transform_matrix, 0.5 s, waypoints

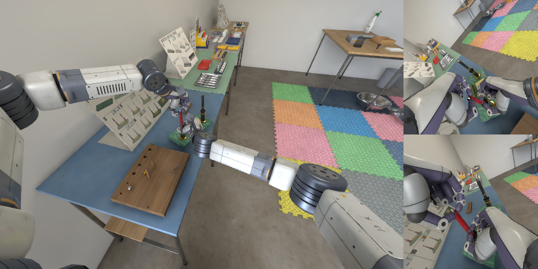R 654 221 872, 29 85 -44, 94 -33 0, 1, tips 17 34 107, 18 56 108, 7 45 63, -10 43 56, -22 42 51. L 653 216 939, -1 3 -100, -92 38 2, 2, tips 18 -34 106, 20 -57 108, 7 -45 63, -10 -41 57, -22 -41 51. Head 12 44. Camera 130 17 1348, 71 15 -69, 20 -98 0
right matrix: 0.146 0.945 0.294 0.654 0.414 -0.328 0.849 0.221 0.899 -0.002 -0.439 0.872; gripper: 0.001; thumb: 0.017 0.034 0.107; index: 0.018 0.056 0.108; middle: 0.007 0.045 0.063; ring: -0.010 0.043 0.056; little: -0.022 0.042 0.051
left matrix: -0.383 -0.924 -0.011 0.653 -0.923 0.383 0.033 0.216 -0.026 0.023 -0.999 0.939; gripper: 0.002; thumb: 0.018 -0.034 0.106; index: 0.020 -0.057 0.108; middle: 0.007 -0.045 0.063; ring: -0.010 -0.041 0.057; little: -0.022 -0.041 0.051
head: 0.206 0.763

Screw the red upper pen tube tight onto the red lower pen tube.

right gripper: 0.000; thumb: 0.019 0.050 0.098; index: 0.022 0.040 0.096; middle: 0.007 0.044 0.063; little: -0.021 0.042 0.051
left matrix: -0.942 -0.337 -0.013 0.654 -0.337 0.941 0.023 0.214 0.004 0.026 -1.000 0.938; gripper: 0.000; thumb: 0.019 -0.050 0.097; index: 0.021 -0.042 0.098; middle: 0.007 -0.046 0.062; ring: -0.011 -0.042 0.057; little: -0.022 -0.042 0.050
